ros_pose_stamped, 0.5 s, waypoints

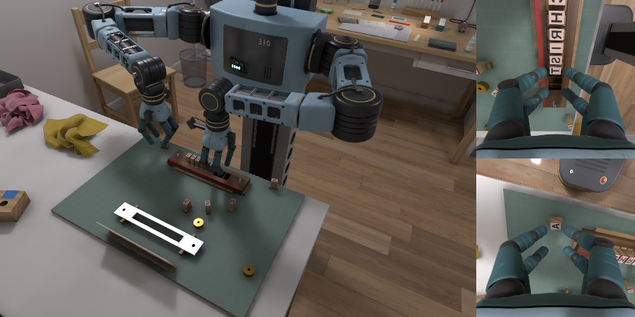R 347 -190 63, 0 0 -100, -22 98 0, 24, tips 19 -20 131, 19 20 131, -19 20 131, -19 -20 131. L 362 24 65, -1 0 -100, -100 0 1, 25, tips 19 20 131, 19 -21 132, -19 -18 131, -19 18 130. Base. Camera 915 352 659, -67 -32 -66, -46 89 4
right_pose: {position: {x: 0.3473, y: -0.1896, z: 0.0632}, orientation: {x: 0.110, y: -0.994, z: 0.001, w: 0.000}}
right_gripper: {position: 0.0236}
right_thumb: {thumb_x: 0.0190, thumb_y: -0.0199, thumb_z: 0.1313}
right_index: {index_x: 0.0186, index_y: 0.0199, index_z: 0.1309}
right_middle: {middle_x: -0.0186, middle_y: 0.0204, middle_z: 0.1306}
right_ring: {ring_x: -0.0186, ring_y: -0.0200, ring_z: 0.1313}
left_pose: {position: {x: 0.3618, y: 0.0244, z: 0.0648}, orientation: {x: 0.709, y: -0.706, z: -0.003, w: 0.003}}
left_gripper: {position: 0.0249}
left_thumb: {thumb_x: 0.0186, thumb_y: 0.0204, thumb_z: 0.1311}
left_index: {index_x: 0.0186, index_y: -0.0207, index_z: 0.1317}
left_middle: {middle_x: -0.0186, middle_y: -0.0185, middle_z: 0.1306}
left_ring: {ring_x: -0.0186, ring_y: 0.0183, ring_z: 0.1304}
base: {forward: 0.0000, left: 0.0000, turn_left: 0.000}

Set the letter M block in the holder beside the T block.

right_pose: {position: {x: 0.3474, y: -0.1896, z: 0.0632}, orientation: {x: 0.110, y: -0.994, z: 0.001, w: 0.000}}
right_thumb: {thumb_x: 0.0190, thumb_y: -0.0198, thumb_z: 0.1313}
right_index: {index_x: 0.0186, index_y: 0.0198, index_z: 0.1309}
right_middle: {middle_x: -0.0186, middle_y: 0.0202, middle_z: 0.1304}
right_ring: {ring_x: -0.0186, ring_y: -0.0199, ring_z: 0.1313}
left_pose: {position: {x: 0.3351, y: 0.0921, z: 0.0847}, orientation: {x: 0.932, y: -0.358, z: -0.056, w: -0.018}}
left_gripper: {position: 0.0246}
left_thumb: {thumb_x: 0.0186, thumb_y: 0.0196, thumb_z: 0.1310}
left_index: {index_x: 0.0186, index_y: -0.0211, index_z: 0.1316}
left_middle: {middle_x: -0.0186, middle_y: -0.0197, middle_z: 0.1305}
left_ring: {ring_x: -0.0186, ring_y: 0.0195, ring_z: 0.1309}
base: {forward: 0.0000, left: -0.0001, turn_left: 0.000}
